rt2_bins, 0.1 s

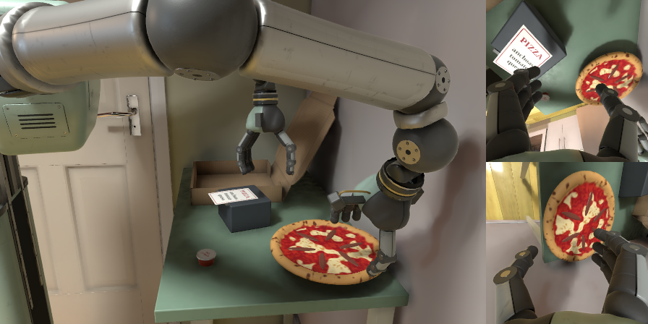R 586 -367 121, 0 49 -87, 1 87 49, 89, tips 0 -58 145, 23 49 146, 0 49 146, -23 49 146. L 512 -84 170, 0 -15 -99, 78 -62 9, 89, tips 0 57 146, 23 -49 147, 0 -49 147, -23 -49 147. Base. Camera 238 -848 440, 26 92 -30, 96 -27 0

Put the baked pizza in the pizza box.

0 128 128 128 128 128 128 98 128 130 128 128 126 128 128 126 128 128 126 128 131 125 125 125 134 153 100 128 126 127 128 126 128 128 126 128 128 126 128 128 128 128
